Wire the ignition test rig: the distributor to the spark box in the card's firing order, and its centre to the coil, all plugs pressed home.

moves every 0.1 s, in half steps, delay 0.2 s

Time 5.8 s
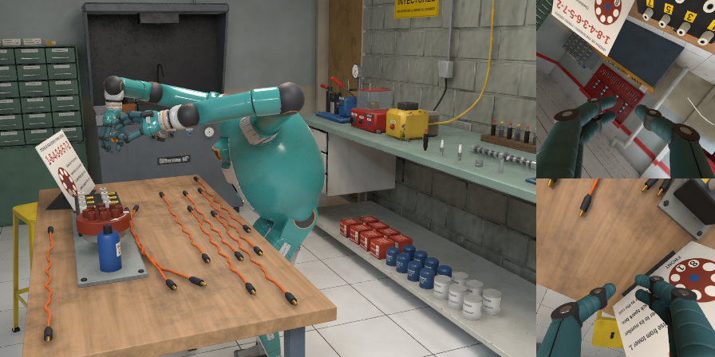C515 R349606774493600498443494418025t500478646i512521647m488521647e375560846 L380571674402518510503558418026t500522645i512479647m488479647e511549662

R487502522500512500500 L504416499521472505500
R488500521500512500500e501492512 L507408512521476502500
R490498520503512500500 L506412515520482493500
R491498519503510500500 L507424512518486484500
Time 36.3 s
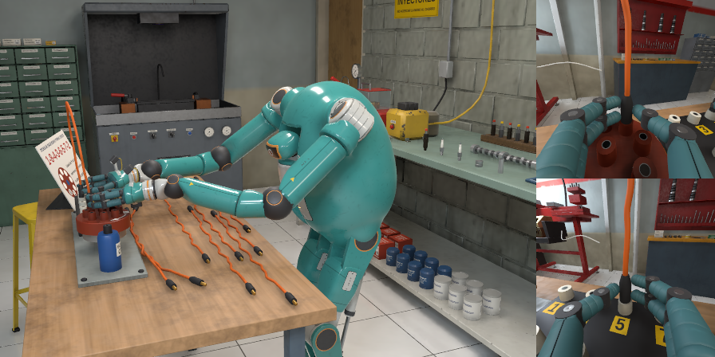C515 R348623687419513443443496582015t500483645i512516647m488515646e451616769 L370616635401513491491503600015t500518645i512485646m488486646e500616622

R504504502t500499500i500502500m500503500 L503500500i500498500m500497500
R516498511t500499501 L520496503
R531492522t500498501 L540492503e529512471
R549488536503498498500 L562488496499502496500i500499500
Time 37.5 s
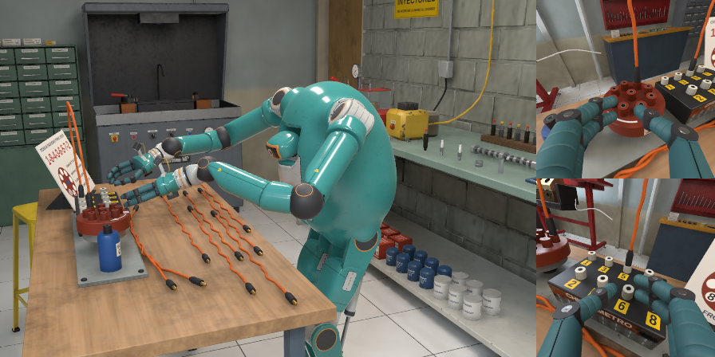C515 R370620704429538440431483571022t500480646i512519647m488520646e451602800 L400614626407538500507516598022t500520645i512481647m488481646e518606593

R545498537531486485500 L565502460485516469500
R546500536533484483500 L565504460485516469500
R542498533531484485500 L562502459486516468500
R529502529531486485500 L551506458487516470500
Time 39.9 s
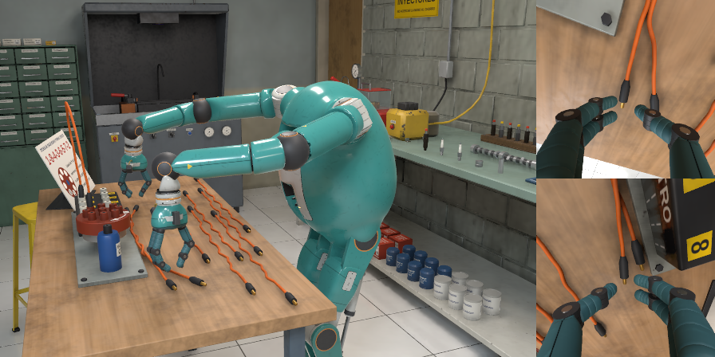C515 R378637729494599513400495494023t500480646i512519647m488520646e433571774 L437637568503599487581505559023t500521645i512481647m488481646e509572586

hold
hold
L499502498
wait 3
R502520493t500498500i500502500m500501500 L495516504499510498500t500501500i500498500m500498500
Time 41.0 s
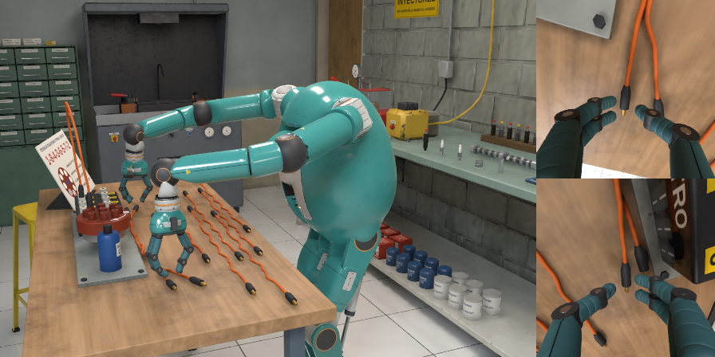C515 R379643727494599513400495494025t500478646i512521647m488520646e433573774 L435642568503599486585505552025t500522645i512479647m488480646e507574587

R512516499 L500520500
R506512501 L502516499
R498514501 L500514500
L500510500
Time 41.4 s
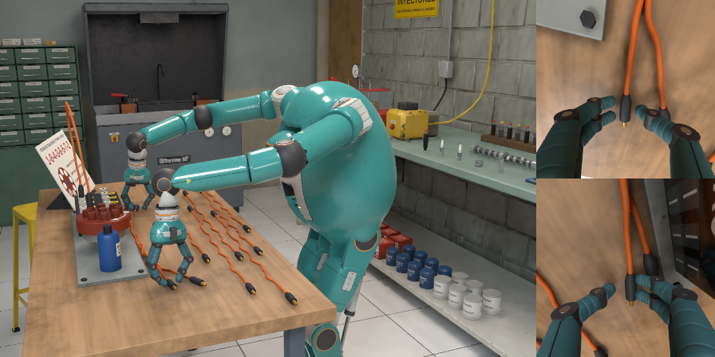C515 R381649726493599513400494494026t500478646i512522647m488521646e434577774 L435648569502599486587505549025t500522645i512479647m488479646e507577588

hold
hold
Lt500501501
Rt500504500i500502501m500496500 Lt500498501i500504500m500503500
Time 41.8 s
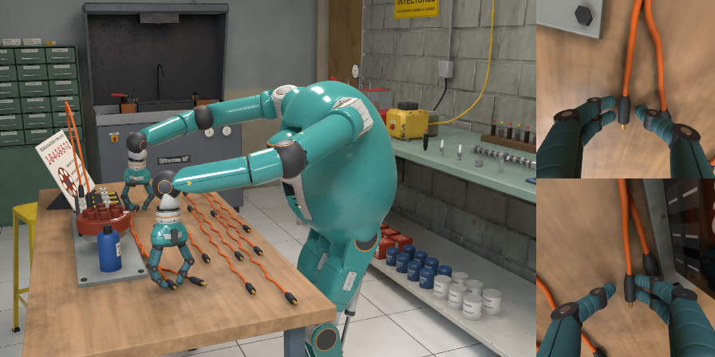C515 R380649726493599512400493494025t500478645i512520646m488521646e434577773 L435649569502599486587505549025t500521645i512479647m488479646e506578589

Rt500505500 Lt500497501i500505500m500504500
Rm500501500 Lt500496500i500505500m500504500
Rt500505500m500502500 Lt500495500i500505500m500504500
Lt500495500i500505500m500504500
Rt500504500 Lt500495500i500500499m500504500
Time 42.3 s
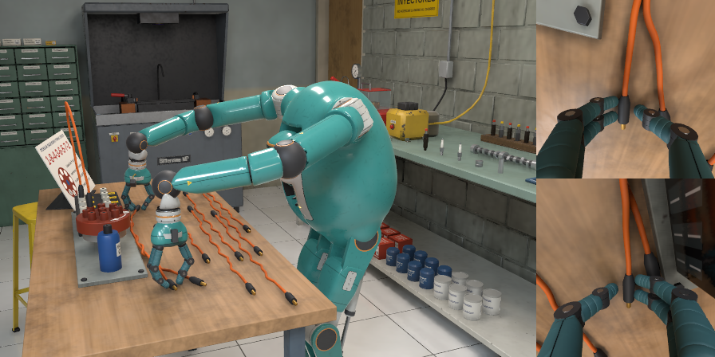C515 R381649726493599512400494494021t500482645i512521646m488519646e434578773 L436649569502599486587505549020t500520646i512483647m488482646e506578588

Rt500505500 Lt500495500i500499500m500499500
Lt500496498i500505498m500503499
Rt500504500 Lt500485493i500514495m500512495
Rt500504500 Lt500476487i500522491m500521491
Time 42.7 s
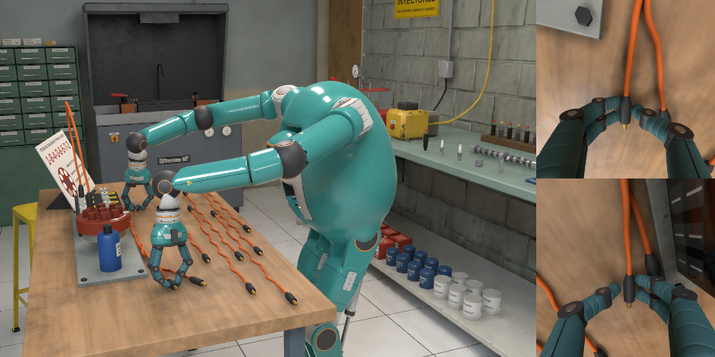C515 R381649726494599512400494494018t500485645i512521646m488521647e434578773 L435649569502599486587505549014t500516646i512484646m488485647e506578588

Rt500504500 L497504500t500474485i500523490m500522490
Rt500502500 Li500522490
Rt500509496i500492498m500492498
Rt500518489i500484494m500484494 Lt500475486
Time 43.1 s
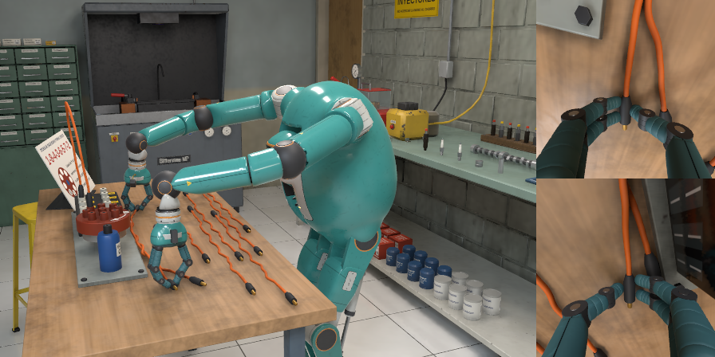C515 R381649726493599512400494494014t500489645i512520646m488521647e434578773 L435649569502599486587505549009t500514644i512487646m488487646e506578588

R498504501t500526484i500478491m500478491 L498498501
R499478496t500524485 L498476504
R500448490e493468498 L496448508
R499428488t500519490i500482494m500484494 L496432511
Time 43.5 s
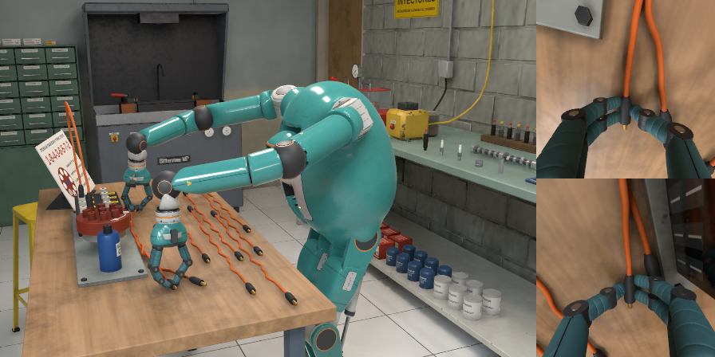C515 R381650726493599512400494494009t500492644i512519646m488519646e434578773 L435649569502599486587505549009t500513644i512487646m488487646e507578588

R502436489t500516492i500485495m500486495 L498440511
R500464493 L498464507e499476498
hold
R500502500
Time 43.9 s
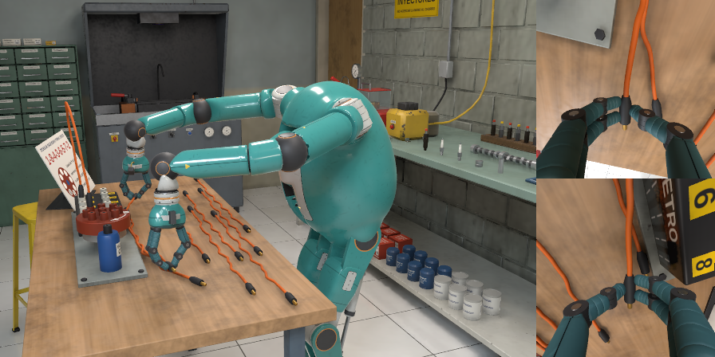C515 R381637724493599513400494494009t500492644i512519646m488519646e433571773 L434636571502599485587506550009t500513644i512487646m488487646e507572586

hold
hold
R505482506494502502500 L504482509504498505500
R509462516488506504500 L507460520507496510500
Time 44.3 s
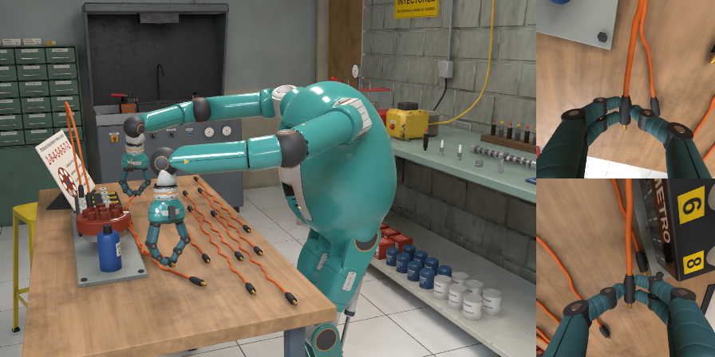C515 R380635724494599513400494494010t500492644i512519646m488519646e433570773 L434635571502599486587506550009t500513644i512487646m488487646e507571586

R512438526482508506500 L513436530512492516500
R515424534478508507500t500518491i500483494m500485495 L517424537516488518500
R516414535473510507500 L519414539517488520500
R517418533473510507500t500520489i500481493m500483494e530462577 L517418540515490521500
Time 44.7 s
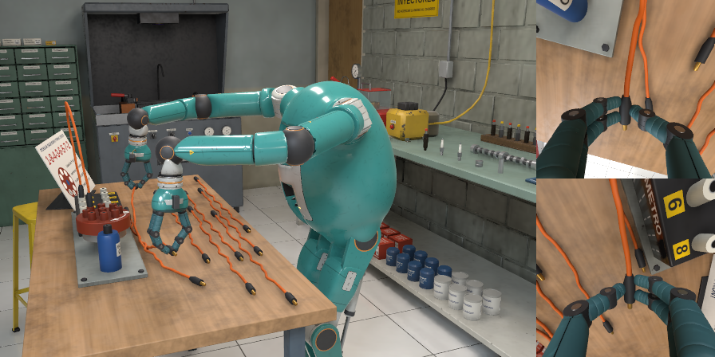C515 R382627726491599505400491499010t500492644i512519646m488519646e434567782 L435627575495599490584509553009t500513644i512487646m488487646e513568582

R513434528480508507500t500523486i500479491m500481492 L514434532513492518500
R509452518486504505500t500524486i500478491m500480492 L509452523511494512500
R504478509493502500500t500519489i500483493m500484494 L504478512506496505500
Rt500516492i500485494m500487495
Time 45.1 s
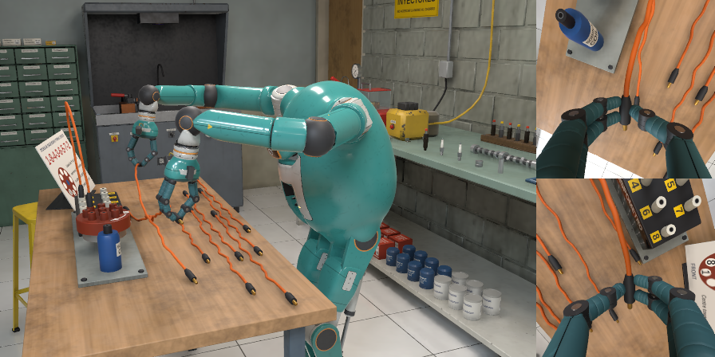C515 R385609733484598488401485508009t500492644i512518646m488518646e440559799 L438609583480598500578516560009t500513644i512487646m488487646e524561577

hold
hold
hold
hold
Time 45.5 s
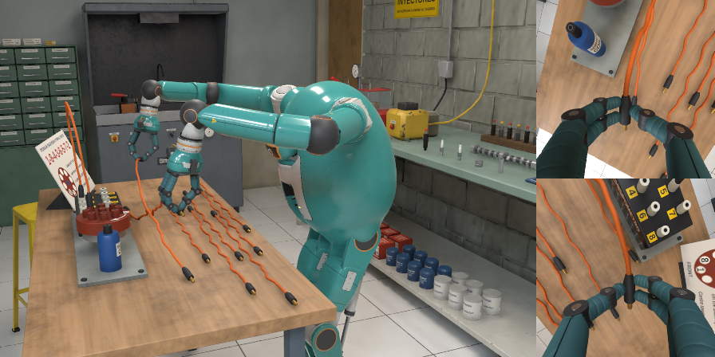C515 R385606734484598485402485509010t500491644i512518646m488518646e441558801 L438606585477597502577516562009t500513644i512487646m488487646e525561577

hold
hold
hold
hold
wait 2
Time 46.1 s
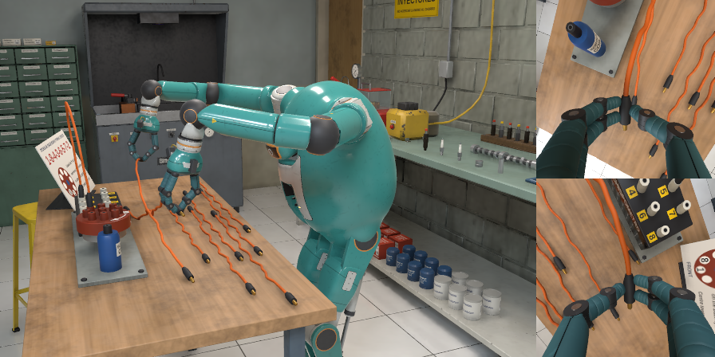C515 R385606734484598485401485509010t500491644i512518646m488518646e441558801 L439606585478597502577516562009t500513644i512487646m488487646e525561577

Lt500476487i500523489
hold
hold
hold
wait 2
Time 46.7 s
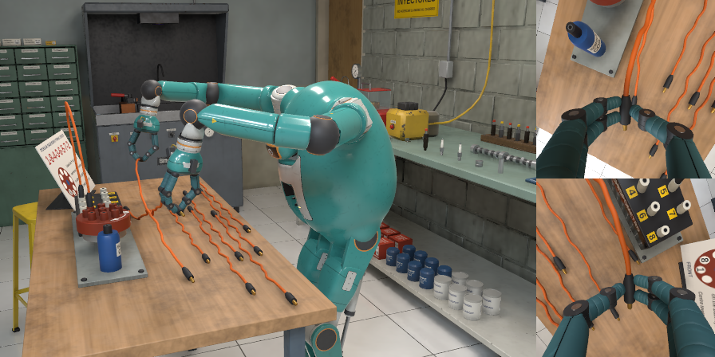C515 R385606734484598485401485509010t500491644i512518646m488518646e441558801 L439607585478597502577516562009t500513644i512487646m488487646e525561577

hold
hold
hold
hold
hold
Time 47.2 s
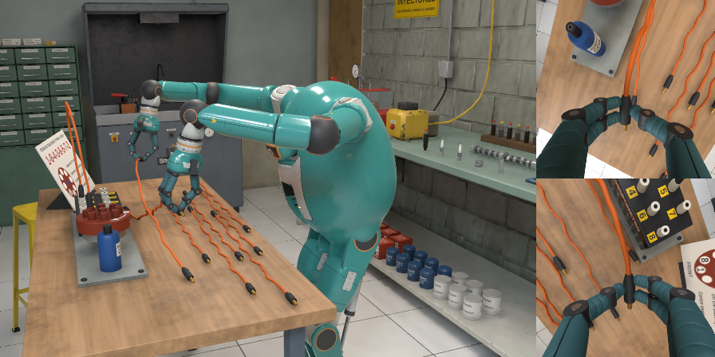C515 R385606734484598485401485509010t500491644i512518646m488518646e441558801 L439607585478597502577516562009t500513644i512487646m488487646e525561577

hold
hold
hold
hold
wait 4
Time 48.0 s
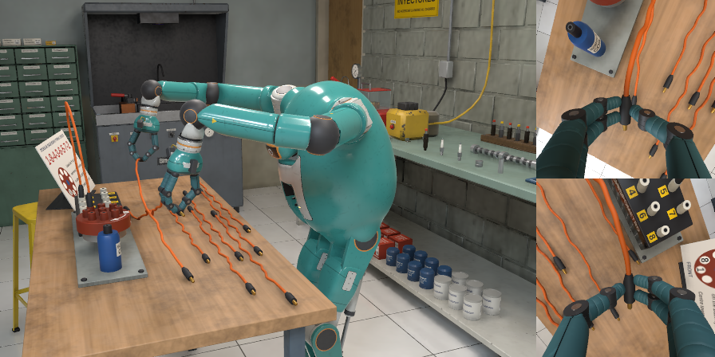C515 R385606734484598485401485509009t500491644i512518646m488518646e441558801 L439607585478597502577516562009t500513644i512487646m488487646e525561577

hold
hold
hold
hold
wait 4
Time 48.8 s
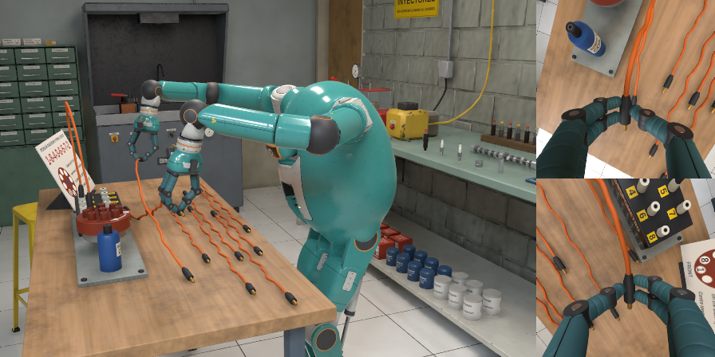C515 R385606734484598485401485509009t500491644i512518646m488518646e441558801 L439607585478597502577516562009t500513644i512487646m488487646e525561577

hold
hold
hold
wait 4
Ri500484493m500488496 Lt500477488i500524488
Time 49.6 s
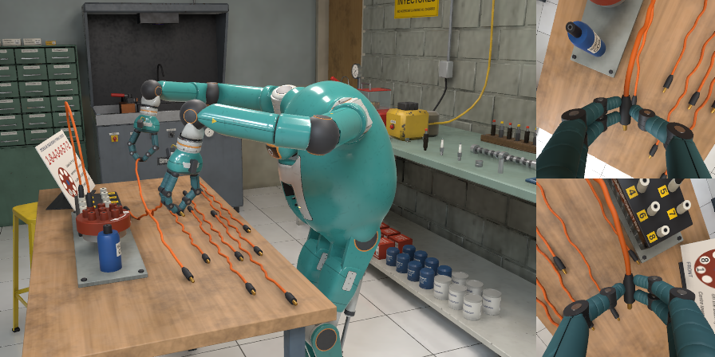C515 R385606734484598485401485509009t500491644i512518646m488518646e441558801 L439607585478597502577516562009t500513644i512487646m488487646e525561577

hold
hold
hold
hold
hold
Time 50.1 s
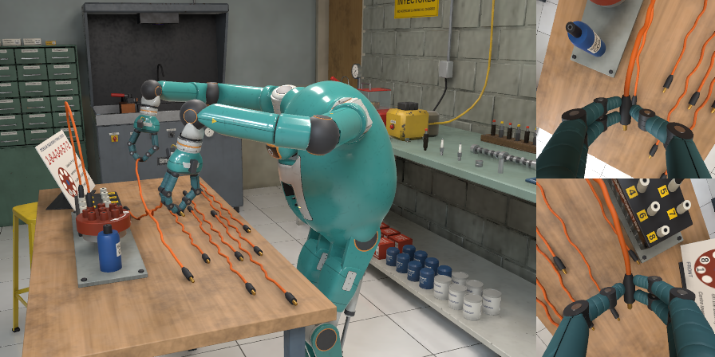C515 R385606734484598485401485509009t500491644i512518646m488518646e441558801 L439607585478597502577516562009t500514644i512487646m488487646e525561577

hold
hold
hold
hold
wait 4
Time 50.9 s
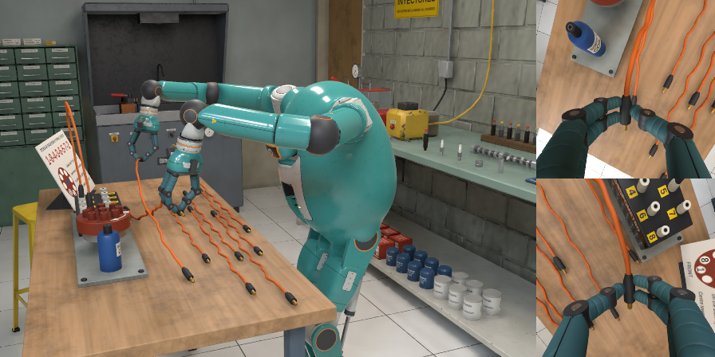C515 R385606734484598485401485509009t500491645i512518646m488518646e441558801 L439607585478597502577516562009t500514644i512487646m488487646e525561577

hold
hold
hold
hold
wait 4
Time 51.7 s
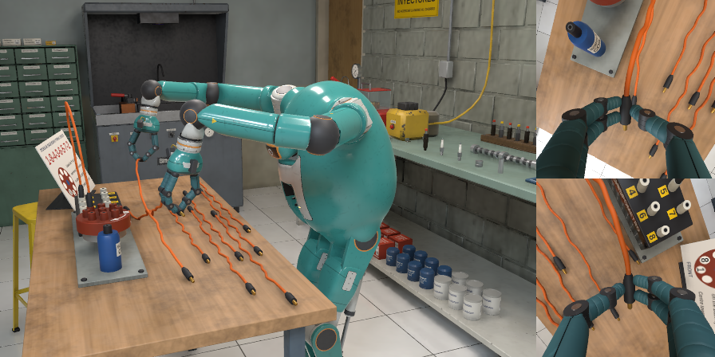C515 R385606734484598485401485509009t500491645i512518646m488518646e441558801 L439607585478597502577516562009t500514644i512487646m488487646e525561577

hold
hold
hold
hold
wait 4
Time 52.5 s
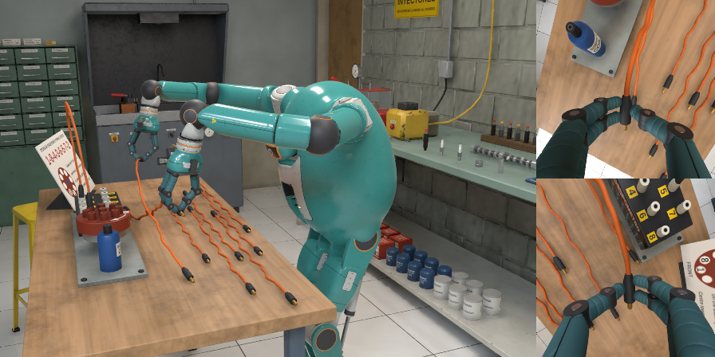C515 R385606734484598485401485509009t500491645i512518646m488518646e441558801 L439607585478597502577516562009t500514644i512487646m488487646e525561577

hold
hold
hold
hold
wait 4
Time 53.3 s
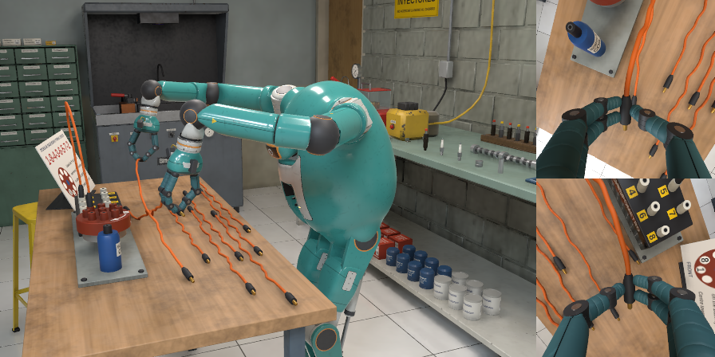C515 R385606734484598485401485509009t500491645i512518646m488518646e441558801 L439607585478597502577516562009t500514644i512487646m488487646e525561577

hold
hold
hold
hold
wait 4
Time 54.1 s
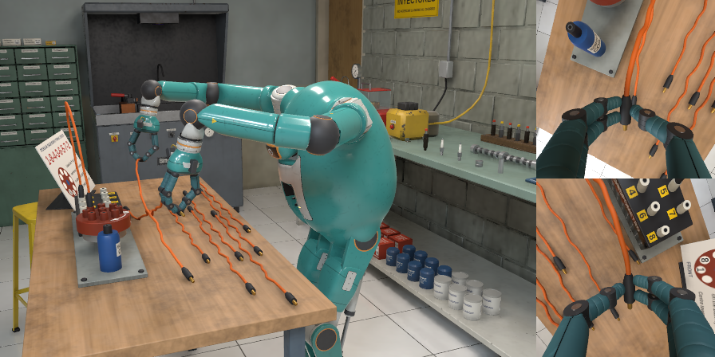C515 R385606734484598485401485509009t500491645i512518646m488518646e441558801 L439607585478597502577516562009t500514644i512487646m488487646e525561577

hold
hold
hold
hold
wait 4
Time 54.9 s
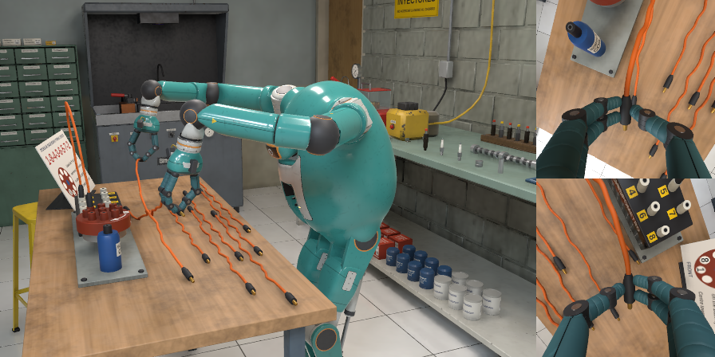C515 R385606734484598485401485509009t500491645i512518645m488518646e441558801 L439607585478597502577516562009t500514644i512487646m488487646e525561577

hold
hold
Li500524487
hold
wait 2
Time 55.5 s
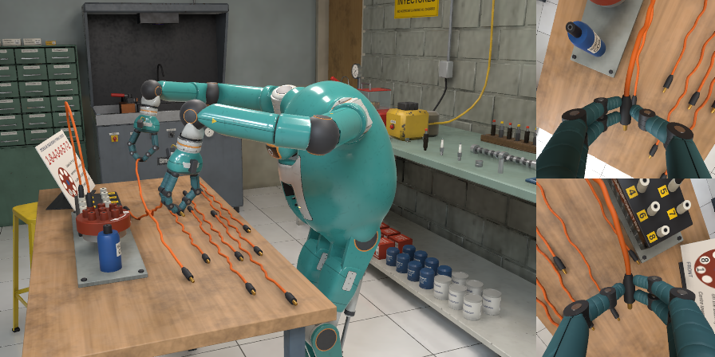C515 R385606734484598485401485509009t500491645i512517645m488518646e441558801 L439607585478597502577516562009t500514644i512487646m488487646e525561577

hold
hold
hold
hold
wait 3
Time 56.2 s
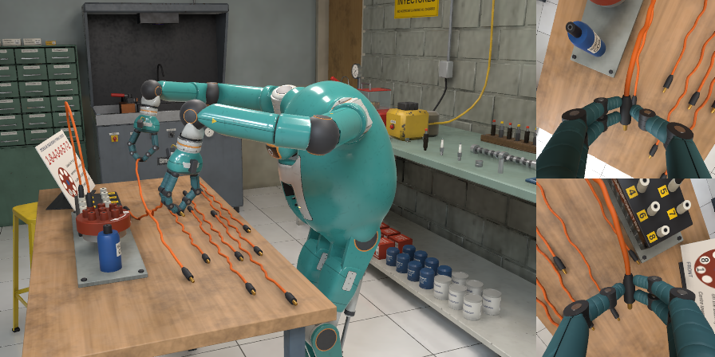C515 R385606734484598485401485509009t500491645i512517645m488518646e441558801 L439607585478597502577516562009t500514644i512488646m488487645e525561577

hold
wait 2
R494502489504494499500 L499516496498502497500
R487504480510488497500 L498534494494504492500
R481506467516482495500 L494554492491504484500
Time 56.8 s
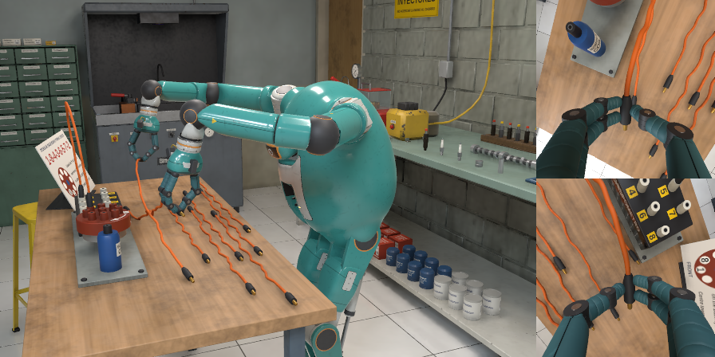C515 R385607734484598485401485508009t500491645i512517645m488518646e441558801 L439607585478597502577516562009t500514644i512488646m488487645e525561577

R477506459521476495500t500518490i500484493m500487496 L492564489489506481500e462516516
R475506456524474495500 L492570489489508481500e461518519
R475506456524474495500 L493568488487506482500
R477504459522474496500t500521488i500482492m500485494 L500566490487504482500
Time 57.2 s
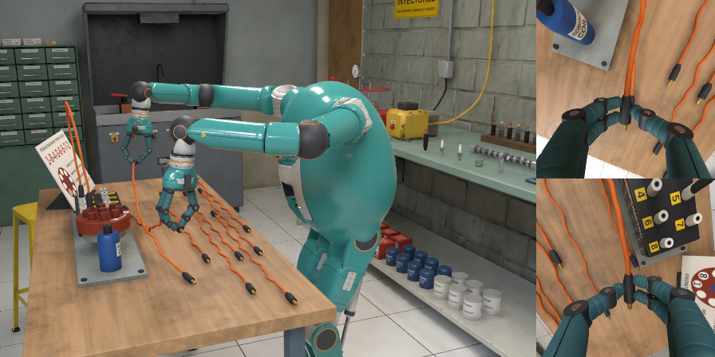C515 R381608727489599496401489491009t500491644i512517645m488518646e436558789 L438619583490599495581511558009t500514644i512488646m488487645e519564579

R481508464519478496500t500517491i500485494m500488496 L511564494488500484500
R488504477512488499500 L534546505493490490500
R497500490504494499500 L556528516498480497500
R500498500 L571520522499474498500
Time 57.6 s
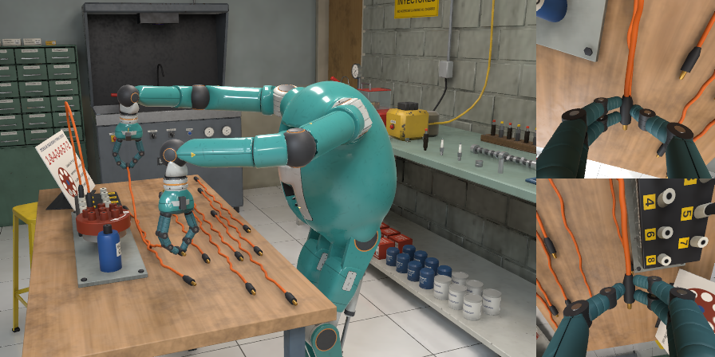C515 R376609719492599510404495473009t500491644i512517645m488518646e432558769 L439633581502599487583505556009t500514645i512488646m488487645e512569583

R500498500 L569522523502472499500
L556530518502480499500
L542536513502488499500e529504489
L527538510
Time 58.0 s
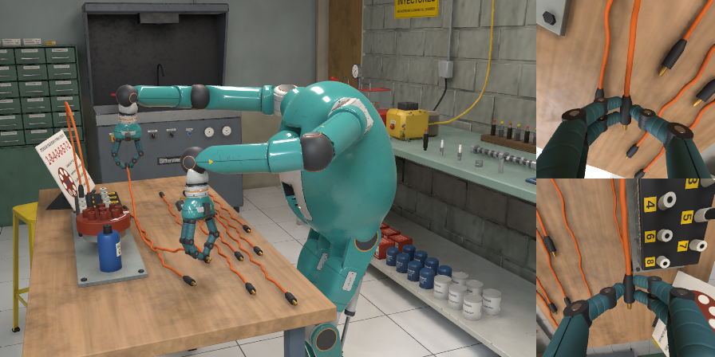C515 R376609718492599511404496471009t500491644i512517645m488518646e432557766 L454639585505599487571505570009t500514645i512488646m488487645e522571578

L516534505
L507528502
L500518500
L498508501
